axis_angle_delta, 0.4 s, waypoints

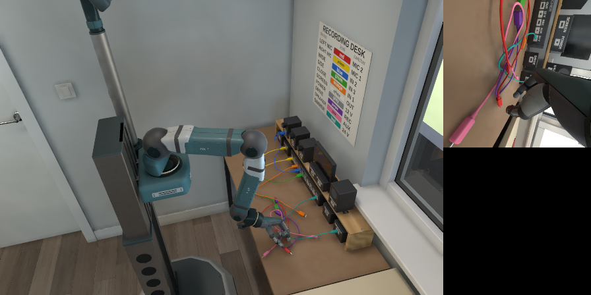R 482 -187 48, 34 -71 -62, 90 43 0, 12, tips 15 28 125, 15 66 126, 6 43 74. Base. Camera 150 -1004 1219, 11 79 -60, 98 -20 -9

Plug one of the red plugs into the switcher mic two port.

position: 0.7 -1.4 -2.7; rotation: 0.02 -0.01 -1.00 1.2; gripper: 0.2; thumb: 0.0 0.8 -0.2; index: 0.0 -0.8 -0.2; middle: 0.0 0.0 -0.1
